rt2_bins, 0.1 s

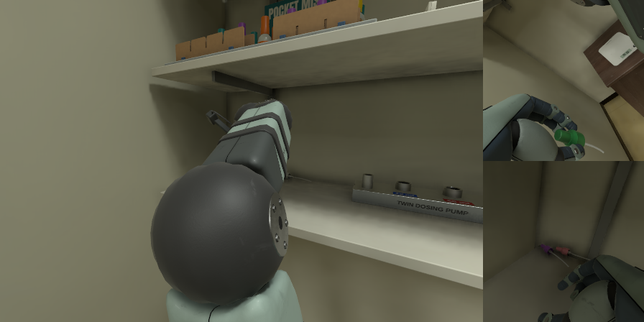R 300 -617 770, 60 -19 -78, -19 -98 9, 22, tips 13 15 105, 13 63 106, 5 37 62, -8 33 55. L 290 -13 475, 1 0 -100, -9 100 0, 14, tips 13 -24 104, 20 -51 106, 5 -51 105, -8 -36 47. Base. Head -70 10. Camera 84 -95 891, 34 -92 -18, -94 -34 0

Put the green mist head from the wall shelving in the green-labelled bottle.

0 126 130 129 128 128 128 186 128 128 128 128 128 128 128 128 128 128 128 128 126 130 128 128 128 128 255 128 128 128 128 128 128 128 128 128 128 128 128 139 123 124 128 128
